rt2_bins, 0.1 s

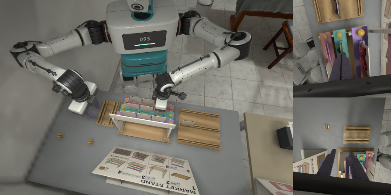R 420 -270 1071, -1 -1 -100, -90 43 0, 40. L 405 48 977, 0 0 -100, 95 -30 0, 1. Base. Camera 723 -49 1730, -47 4 -88, 12 99 -2

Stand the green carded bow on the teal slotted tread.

0 128 128 128 128 128 128 175 128 128 127 128 128 128 255 128 128 128
